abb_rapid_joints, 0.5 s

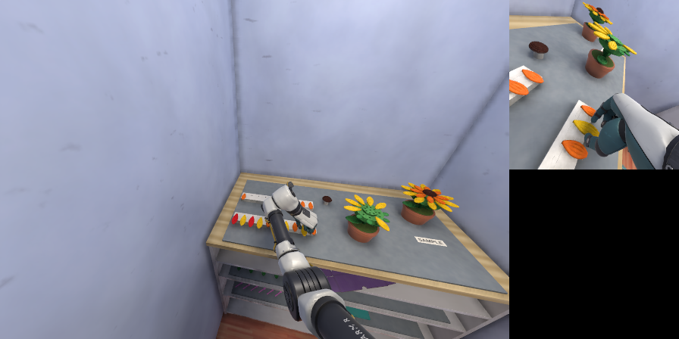R joints 42 -2 54 -38 -103 109, 551 -327 55, 10 -4 -99, -37 -93 0, 11, tips 15 29 124, 16 66 125, 6 44 72, -10 41 65, -21 39 58. Torso joints 393. Base. Head -10 31. Camera 88 -19 678, 84 -15 -53, -17 -99 0
MoveAbsJ [41.9,-1.7,53.8,-38.5,-102.9,108.7], vmax, fine, tool0;
g_MoveTo 11.3;
Set_thumb [15.1,28.7,123.7];
Set_index [15.6,66.4,124.6];
Set_middle [5.9,43.6,72.4];
Set_ring [-9.8,40.6,64.8];
Set_little [-21.0,39.1,58.4];
Set_torso [393.4];
Set_base [0.0,0.0,0.0];
Set_head [-9.9,30.9];

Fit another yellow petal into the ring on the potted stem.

MoveAbsJ [41.6,-1.6,52.6,-38.2,-101.6,109.6], vmax, fine, tool0;
g_MoveTo 14.2;
Set_thumb [14.9,28.9,124.8];
Set_index [14.8,65.5,125.8];
Set_middle [5.9,43.1,74.5];
Set_ring [-9.8,40.1,65.9];
Set_little [-21.1,39.4,59.2];
Set_base [0.0,0.1,0.0];
Set_head [-9.8,30.9];
